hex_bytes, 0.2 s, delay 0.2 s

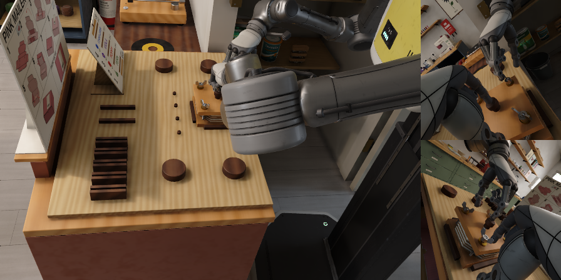R 149 650 969, -21 94 -27, -56 -34 -75, 35, tips 13 17 134, 16 89 135, 7 47 81, -11 43 71. L 107 632 841, -5 98 18, 24 19 -95, 34, tips 13 -17 135, 16 -86 135, 7 -47 80, -11 -44 71. Base. Camera 735, 8 69 72, 99 -11 0

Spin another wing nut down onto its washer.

87E7FD7F3800800800B2F8008008008087F1801800800800800800800800800800800800800B128008008007FB80E80C800800800800800800800800800
